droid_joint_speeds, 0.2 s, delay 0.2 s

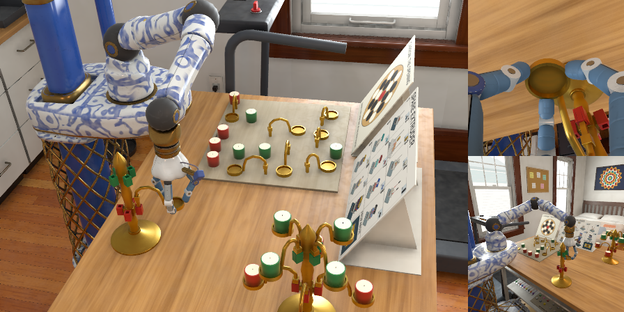R joints 15 65 -68 91 63 70 45, 347 -426 121, -1 -1 -100, -78 -63 1, 40, tips 0 -26 146, 26 15 146, -24 15 146. Torso joints 575. Base. Camera 833 -1457 1050, -24 78 -58, 97 25 -6

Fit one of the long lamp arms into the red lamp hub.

[0.00, 0.01, 0.01, 0.00, 0.01, -0.01, 0.00, 0.82, 0.000, 0.000, 0.000, 0.000, 0.000, 0.000, 0.003, 0.006, 0.000, 0.000, 0.000, 0.000, 0.00]
